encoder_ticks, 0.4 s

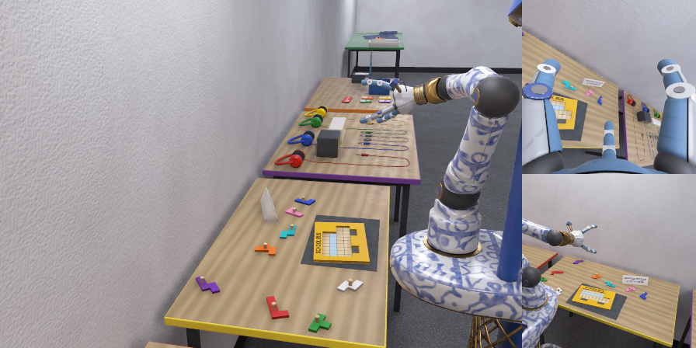R joints 79 -34 -1 139 75 61 -22, 317 -224 503, 91 -25 -33, -17 -95 26, 142, tips 0 -82 147, 71 41 147, -71 41 147. Torso joints 551. Base. Camera 271 1388 899, 23 -90 -36, -97 -24 -3
2943,1658,2039,3625,2906,2739,1800,142,0,-82,147,71,41,147,-71,41,147,551,0,0,2048

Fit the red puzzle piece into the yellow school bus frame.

2937,1671,2025,3618,2902,2764,1803,142,0,-82,147,71,41,147,-71,41,147,551,0,0,2048
